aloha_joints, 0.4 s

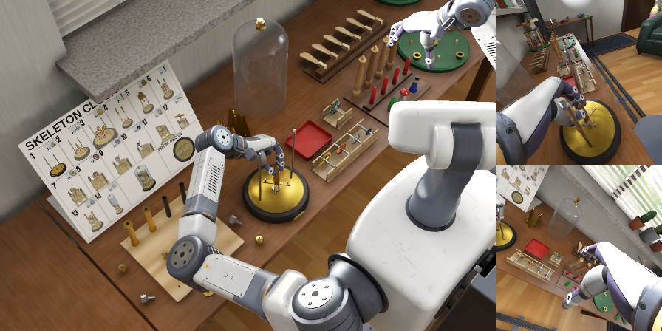R joints -7 67 52 126 80 -104 17, 371 -455 384, 0 0 -100, 100 0 0, 96, tips 15 -12 123, 21 106 124, 4 106 125, -13 107 122, -28 104 102. L joints 59 11 -68 69 101 -69 -34, 489 -104 132, -41 -14 -90, -9 99 -12, 4, tips 15 -37 124, 23 -56 125, 7 -56 125, -10 -43 56, -22 -42 51. Torso joints 718. Base. Camera -84 528 1322, 43 -40 -81, -70 -71 -2
[1.023, 0.185, -1.186, 1.205, 1.757, -1.196, -0.592, 0.04, 0.015, -0.037, 0.124, 0.023, -0.056, 0.125, 0.007, -0.056, 0.125, -0.010, -0.043, 0.056, -0.022, -0.042, 0.051, -0.130, 1.169, 0.909, 2.196, 1.390, -1.808, 0.301, 1.00, 0.015, -0.012, 0.123, 0.021, 0.106, 0.124, 0.004, 0.106, 0.125, -0.013, 0.107, 0.122, -0.028, 0.104, 0.102, 0.718, 0.000, 0.000, 0.000]

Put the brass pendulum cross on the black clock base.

[1.024, 0.184, -1.196, 1.210, 1.735, -1.184, -0.591, 0.00, 0.014, -0.049, 0.120, 0.022, -0.051, 0.123, 0.006, -0.047, 0.120, -0.011, -0.043, 0.055, -0.021, -0.041, 0.052, -0.130, 1.168, 0.910, 2.196, 1.390, -1.808, 0.300, 1.00, 0.015, -0.012, 0.123, 0.021, 0.106, 0.124, 0.004, 0.106, 0.125, -0.013, 0.107, 0.122, -0.028, 0.104, 0.102, 0.718, 0.000, 0.000, 0.000]
